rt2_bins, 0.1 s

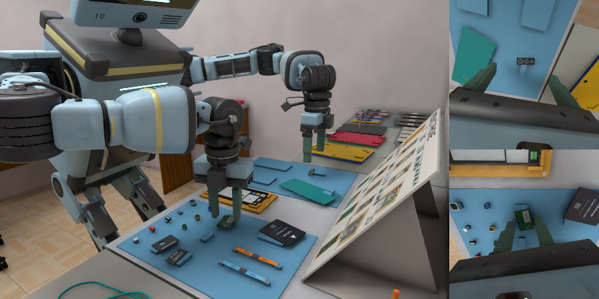R 532 -122 783, 0 0 -100, 97 23 0, 38. L 598 230 821, 0 0 -100, 0 100 0, 100. Base. Camera 855 -558 1098, -56 77 -31, 82 58 -5

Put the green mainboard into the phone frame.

0 128 128 126 128 128 128 167 128 128 128 128 128 128 24 128 128 128
